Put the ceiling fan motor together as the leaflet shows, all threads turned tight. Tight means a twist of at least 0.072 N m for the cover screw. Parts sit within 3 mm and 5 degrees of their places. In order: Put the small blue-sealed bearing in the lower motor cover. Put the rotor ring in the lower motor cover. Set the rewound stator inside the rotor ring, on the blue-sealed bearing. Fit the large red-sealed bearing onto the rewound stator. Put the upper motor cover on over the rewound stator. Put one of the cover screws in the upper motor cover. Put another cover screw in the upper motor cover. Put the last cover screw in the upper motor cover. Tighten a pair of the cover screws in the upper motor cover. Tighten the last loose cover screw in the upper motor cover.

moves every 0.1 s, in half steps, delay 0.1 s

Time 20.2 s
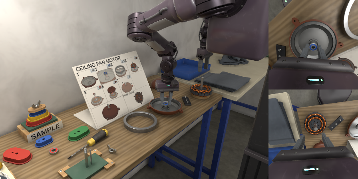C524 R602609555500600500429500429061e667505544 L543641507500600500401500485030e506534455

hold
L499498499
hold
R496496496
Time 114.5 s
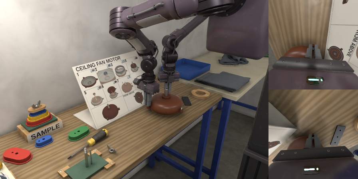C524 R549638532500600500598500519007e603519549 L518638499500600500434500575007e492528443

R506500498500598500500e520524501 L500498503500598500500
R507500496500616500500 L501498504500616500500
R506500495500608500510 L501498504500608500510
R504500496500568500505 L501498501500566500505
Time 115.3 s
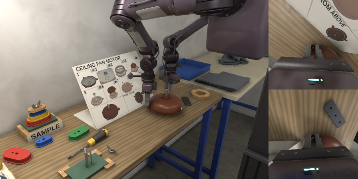C524 R550638532500600500578500438012e609526549 L518637501500600500515500599012e493521448

R496496501501408501500 L501500492500408500500e494530481
R494496500501388501500 L501500492500388500500
R495498497500392500488 L502498490500392500488
R496498498500434500500 L502498493500432500500e499518490
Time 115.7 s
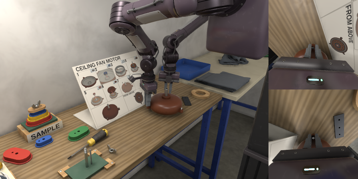C524 R549638532500600500600500490012e605521549 L518638500500600500459500591012e492526444

R500498497500486500500 L499498496500484500500
R503500497500546500500 L499498499499546501500
R506500498500592500500e516524500 L499498501499594501500
R507500496500614500500 L497498503500616500500
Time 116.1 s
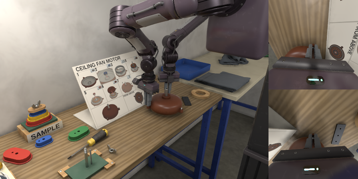C524 R549638532500600500600500495007e606522549 L518638500500600500454500589007e492525445

R506500495500610500510 L500498503500610500510
R504498496500568500505 L499498501501566501505e510478520
L499498499501522501500
hold
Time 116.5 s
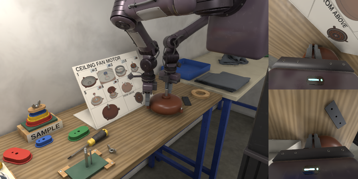C524 R550638532500600500578500437007e609526549 L518638501500600500516500599007e493520449

R499498499500490500500 L500500497500490500500
R497500500500450500500e480486499 L502500496500450500500
R496498498500408500500 L501498492500408500500
R493496498500388500500 L502498490501388499500
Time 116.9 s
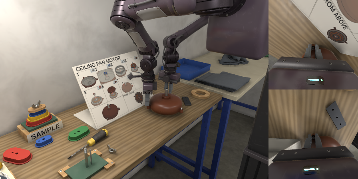C524 R550638532500600500591500459012e607523549 L518638501500600500491500600012e492524446

R495498497500392500488e469472495 L502500490500392500488e494532476
R497498497501434501500 L502500493500432500500e502518493
R500498497501486501500 L500500497500486500500
R503500497500546500500 L499500499500546500500
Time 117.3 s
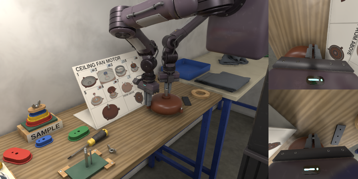C524 R549638532500600500598500518007e603519549 L518638500500600500435500576007e491528443

R506500498500592500500 L499500501500592500500
R507500496500614500500e521530500 L500500503500614500500
R506500495500610500510e517526498 L500500503501610501510e515464532
R504500496500568500505 L500500500501568501506
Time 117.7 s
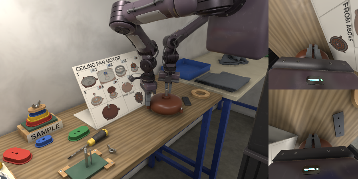C524 R550638532500600500588500453007e608525549 L518638500501600500496500600007e493521448

hold
hold
R499498499500490500500 L500498497500490500500
R497498500500450500500 L500498497500450500500
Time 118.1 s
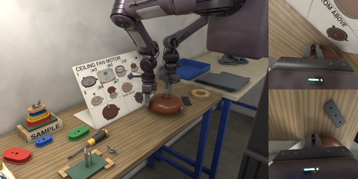C524 R550638532500600500578500437017e609526549 L518638501500600500516500599017e493520449

R496498501500408500500 L500498494500408500500
R496498498500388500500 L503498492500388500500
R495498497500392500487e468470497 L502498490500392500487e496532480
R497498497500434500500 L501500492500432500500
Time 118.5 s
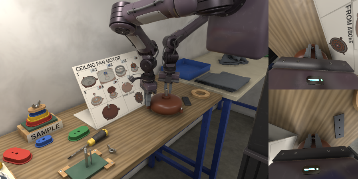C524 R549638532500600500600500500008e604520549 L518638500500600500450500587008e492527443

R500498497500486500500 L499500496500486500500
R503498497500546500500 L499500499500546500500
R506498498500592500500 L497500500501594501500
R507498496500612500500e521530500 L497500503501614501500e512464532
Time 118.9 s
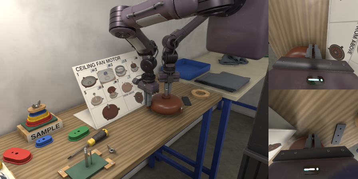C524 R549638532500600500600500494008e606523549 L518638500501600500454500589007e492525445

R506498495500610500510e520526498 L499500501500610503510
R504498496500568500505 L499498501500568503505
L499498499500522500500
R500498497
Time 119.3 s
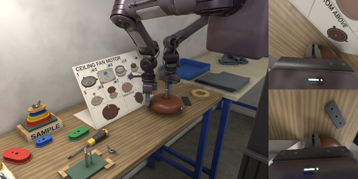C524 R550638532500600500578500437012e609526549 L518638501500600500516500599008e493520449

hold
hold
hold
hold
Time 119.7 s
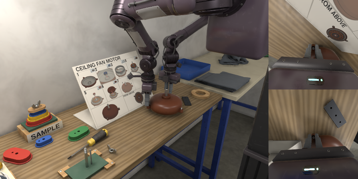C524 R550638532500600500578500437013e609526549 L518638501500600500515500599012e493520449

hold
hold
R499498499500452500500 L502500496500452500500
R497498500500404500500 L502500493500404500500
R494498500501386501500e466468498 L502500490500386500500
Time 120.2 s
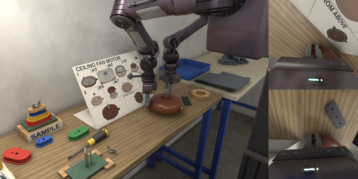C524 R550638532500600500591500458013e607524549 L518638501500600500491500600012e492524446

R493498498501392501487 L501498492500390500488
R496496498501432499500 L499498493500432500500
R500498497500484500500 L500500497500486500500
R503500497500546500500 L501500501500546500500e506480519
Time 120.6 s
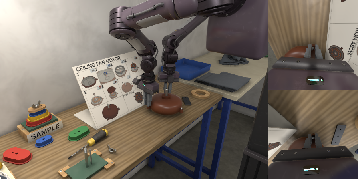C524 R549638532500600500598500519008e603519549 L518638499500600500435500576012e492529442

R507500496500594500500 L501498504501592501500
R507500496499614501500 L501498504501614501500
R506500495499610501505 L501498504500610500505
R504500496500568500500e509516498 L503498503500568500500
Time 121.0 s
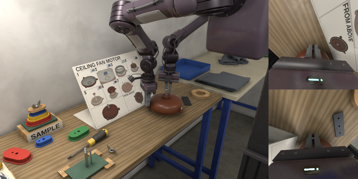C524 R549638532500600500593500463007e607524549 L518638500500600500486500599007e492523447

R502500496500524500500
hold
R501500499500490500500 L503498497501490499500
R499498501500450500500 L502498493500450500500
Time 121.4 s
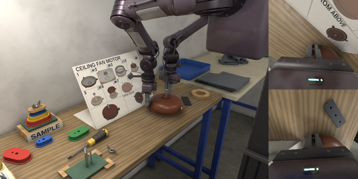C524 R550638532500600500577500437012e609526549 L518638501500600500516500599012e494521449

R497498500500408500500 L501498492500408500500e493528480
R493496498501388501500 L499498490500388500500
R495498497501392501488e468470497 L501498492500392500487
R497498497501434499500 L502500493500432500500
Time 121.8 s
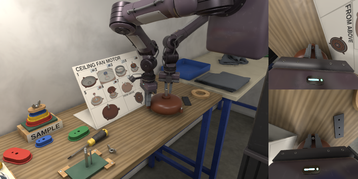C524 R549638532499600500600501500012e604520549 L518638500500600500450500587012e492528443

R500498497501484499500 L500500497500484500500
R504498499500546500500 L500500500500546500500e506482519
R506500498499594501500 L500498503500594500500
R507500496499614501500 L501498504501614501500
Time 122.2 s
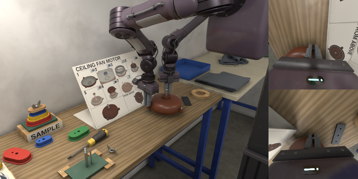C524 R549638532500600500600500494007e606522549 L518638500500600500455500589008e492525445

R507500496500608500510 L501498504501608501505
R504498496500566500505 L503498503500568500500
R503498497500522500500
hold
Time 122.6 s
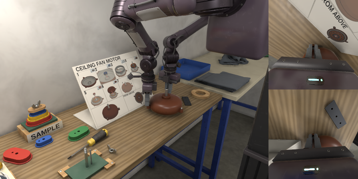C524 R550638532500600500578500437010e610527549 L518638501500600500516500599010e494521449

R501500499500490500500 L500498497500490500500
R497500500500450500500e480482499 L500498494500450500500e498512491
R494498500500408500500 L501498492500408500500
R493496498501388499500 L499500490500388500500
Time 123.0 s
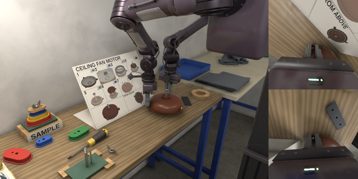C524 R550638532500600500591500459012e607523549 L519638501500600500491500600013e493524446

R495498497503392500488 L501500489500392500487e494534478
R497498497501434501500 L501498492501432501500
R501498499500486500500 L501498499501486501500
R504498499500546500500e504508499 L501498501500546500500
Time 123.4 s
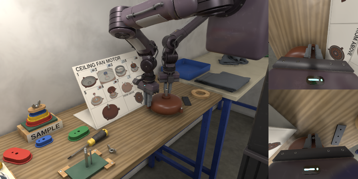C524 R548638532500600500598500518012e604520549 L518638499500600500435500576012e491528443

R507500499500592500500 L501500504500592500500
R507500496499612501500 L501500504500612500500
R507500496499608501505 L501500504500610500505
R504500496500568500500e509516498 L503498503500568500500
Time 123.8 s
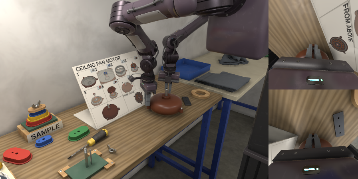C524 R550638532500600500588500453007e609526549 L518638500500600500496500600007e493522448

R503500497500524500500
hold
R500498497500490500500 L502498496500490500500
R499498499500450500500 L500498494500452500500e499510496
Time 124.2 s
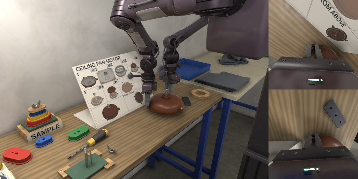C524 R550638532500600500578500437012e609526549 L518638501500600500515500599012e493521448

R496498501500408500500 L501500492500408500500
R494496500500388500500 L501500492500388500500
R495498497500392500488e468468497 L502500490500392500488
R497498497501432499500 L499498493500432500500
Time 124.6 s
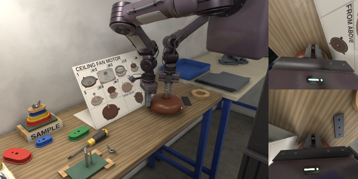C524 R549638532500600500600500500012e604520549 L518638500500600500450500587012e492528443

L500498497
R501500499500498500500
R501500499
L501500499
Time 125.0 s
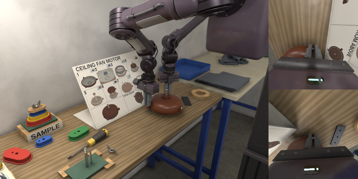C524 R549638532500600500598500519007e603519549 L518638499500600500434500575008e491529442

hold
hold
hold
R503500497501548501500 L500500500501548501500
R506500498501598501500 L500500503501598501500e507468526
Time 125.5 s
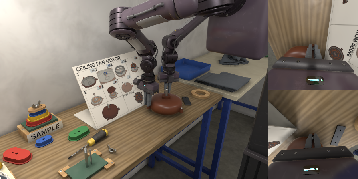C524 R549638532500600500600500505007e604521549 L518638500500600500446500584007e492528443

R507500496499616501500 L501500504500616500500
R507500496499608501510 L501500504500608500510
R504500496500568500505 L501500501500566500505
L501498499501522501500
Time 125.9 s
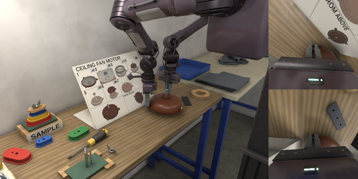C524 R550638532500600500578500438007e610527549 L518638501500600500515500599007e493521448

hold
R501500499500490500500e492492499 L500500497500490500500
R497498500500450500500e480482499 L500500494500450500500
R494496500500408500500 L502498493500408500500
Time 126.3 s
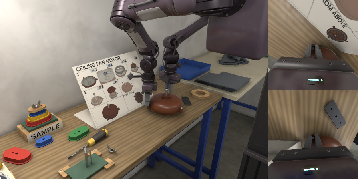C524 R550638532500600500587500450012e608525549 L518638501500600500500500600012e493522447

R493498498500388500500 L501498492500388500500e493532477
R495498497500392500488 L501498492500392500487
R497498497501432501500 L501498492500432500500
R500498497501486501500 L499500496500486500500
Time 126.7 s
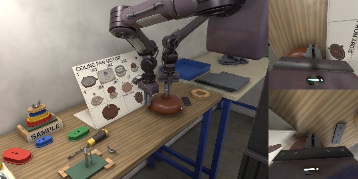C524 R549638532500600500598500518008e604520549 L519638500500600500435500576007e492529443

R503498497500546500500e504508499 L499500499500546500500
R506498498500592500500 L499500501500594500500
R507498496500614500500 L497500503501614501500e511464530
R506498495500610500510 L500500503501608501510
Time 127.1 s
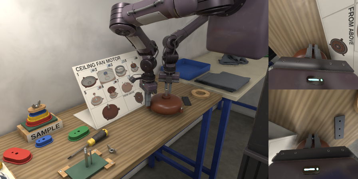C524 R549638532500600500593500462008e607524549 L518638500501600500486500599007e492523446

R504498496500566500505 L499498501501566501505
R501496499500522500500 L499498499500522500500
R500496497500502500500
R499496499500490500500 L502500496501490501500
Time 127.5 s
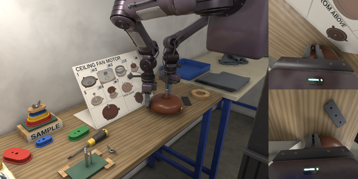C524 R550638532500600500577500437012e609527549 L518638501500600500516500599017e493521448

R499498499500450500500 L503498495501450501500
R497500500500408500500e473474500 L502498493500408500500
R496498498500388500500 L501500492500390500500e494532478
R493498498500392500487 L501500492500394500488
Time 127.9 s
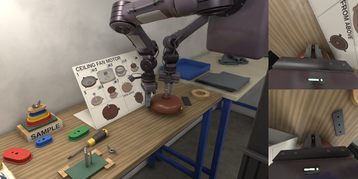C524 R549638532500600500599500490013e606522549 L518638500500600500459500591012e492526444

R497498497500434500500 L500498494500432500500
R500500497500486500500 L500498497500484500500
R503500497500546500500 L499498499500546500500
R506500498500592500500 L499498501500594500500e506470522
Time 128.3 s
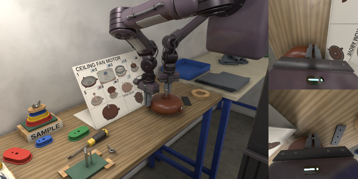C524 R549638532500600500600500504007e605521549 L518638500500600500446500584007e492528443

R507500496500614500500 L500498503500612500500
R506500495500610500510e517526498 L500498503500608500510
R504500496500568500505 L500498500501568501505
hold
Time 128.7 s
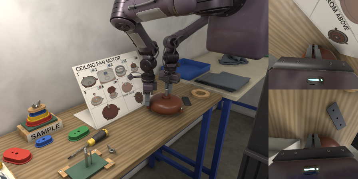C524 R550638532500600500580500440007e609526549 L518638501500600500512500599007e493522448

L500498497500502500500
R500500497500492500500 L500500497500490500500
R497498497500452500500 L502500496500450500500e499512493
R494496500500408500500 L502498493500408500500
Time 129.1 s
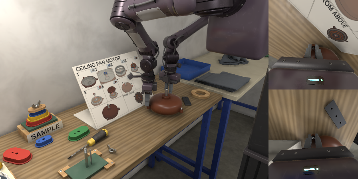C524 R550638532500600500586500450012e608525549 L518638501500600500500500600012e493522447

R494496500503388500500 L501498492500388500500
R496498498503392500488 L502500490500392500488
R497498497500432500500 L500500494500434500500
R500498497500484500500e486496496 L500498497500486500500
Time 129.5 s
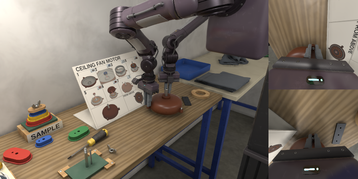C524 R549638532500600500598500518008e604521549 L518638499500600500435500576012e492529442

R503500497500546500500 L500498500500546500500e503480516
R506500498500594500500 L500498503500592500500
R507500496499614501500 L501498504500612500500
R506500495499610501510e520526498 L501498504501610501505e512466529
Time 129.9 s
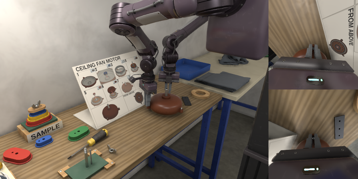C524 R549638532500600500593500463007e608525549 L518638500500600499486501599007e492524446

R504498496500568500505e506514498 L501498501503568500500
L501498499501522499500
L503498497500502500500
R500500497500500500500
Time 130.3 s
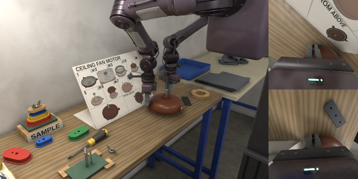C524 R550638532500600500578500437012e609526549 L518638501500600500516500599012e493521449

R501500499
hold
hold
R500498497
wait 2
R499498499500452500500 L500498494500452500500
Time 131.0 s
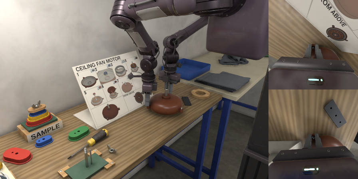C524 R550638532500600500578500437012e609526549 L518638501500600500516500599012e493521449

R496498498500402500500 L499498493500402500500
R493498498501384501500e468470497 L499500490500386500500e494536478
R495498497501392501488 L501500492500392500488e497532479
R497498497500434500500 L500500494500432500500
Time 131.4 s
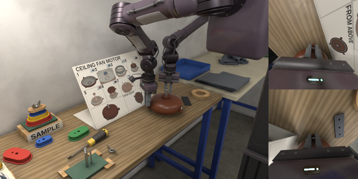C524 R549638532500600500600500500012e604520549 L518638500500600500450500587012e492528443

R501498499500486500500 L502500496500486500500
R504498499500546500500 L501498501500546500500
R504498499500592500500 L501498504500592500500e507470523
R506500498500612500500 L501498504501612499500
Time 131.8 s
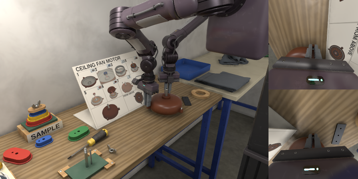C524 R549638532500600500600500495008e606523549 L518638500500600499455501589008e492526445

R506500498500610500505 L502498506501610499505
R504498499500568500500 L504496502501568501500
hold
R501498499 L503496497
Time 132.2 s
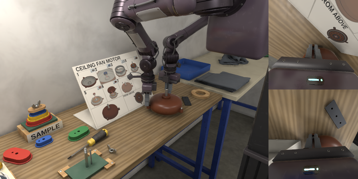C524 R550638532500600500578500437008e610527549 L518638501499600500515500599008e493521448

R503500497500492500500 L503496497501490499500
R500500497500452500500e482484500 L500498494500450500500e499512493
R496498498501408501500 L501500492500408500500
R493498498501388501500 L501500492500388500500
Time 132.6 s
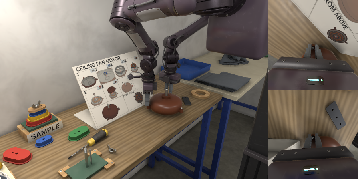C524 R550638532500600500591500458012e607524549 L518638500500600500490500600013e492524446

R493498498501392499488 L501500492500392500487e497534479
R496498498501432499500 L502500493500434500500
R500498497500484500500 L500498497500486500500
R506500498499546501500e506510500 L500498500500546500500
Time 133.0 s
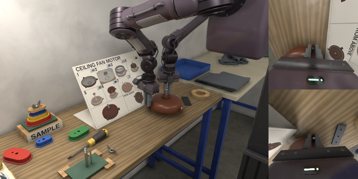C524 R549638532500600500598500519009e604521549 L518638499500600500435500576008e492529443

R506498498499594501500 L500498503500592500500
R507498496500614500500 L498498504500612500500e511464530
R507498496500608500505 L501498504500608500505
R504498496500566500500 L501498501500568500500
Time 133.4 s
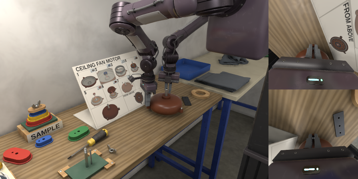C524 R550638532500600500588500453008e609526549 L518638500500600500496500600007e493522448

R503498497500522500500
hold
R500498497500490500500 L500500497501490501500
R497498500500450500500 L500500494501450501500
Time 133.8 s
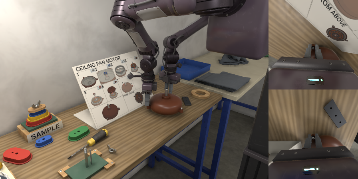C524 R550638532500600500578500437013e609527549 L518638501500600500515500599012e493521448

R494498500500408500500e472478498 L502498493501408499500
R493498498500388500500 L499498490501388499500
R495498497500392500487 L502498490500392500488e497530481
R499498499500434500500 L502500493499434499500
